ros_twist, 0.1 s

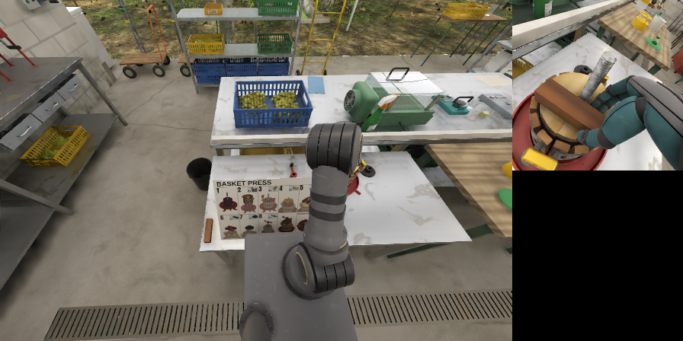R 464 -261 195, 29 10 -95, 1 -99 -11, 35, tips 13 15 105, 18 63 105, 3 63 105. Base. Camera 12 156 807, 58 -2 -82, -4 -100 0

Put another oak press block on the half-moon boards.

twist: {linear: {x: -0.032, y: -0.016, z: 0.138}, angular: {x: 0.00, y: 0.00, z: 0.00}}
gripper: {position: 0.041}
thumb: {thumb_x: 0.001, thumb_y: -0.040, thumb_z: 0.000}
index: {index_x: 0.000, index_y: 0.049, index_z: 0.000}
middle: {middle_x: 0.000, middle_y: 0.049, middle_z: 0.000}
cmd_vel: {linear: {x: 0.000, y: 0.000}, angular: {z: 0.00}}
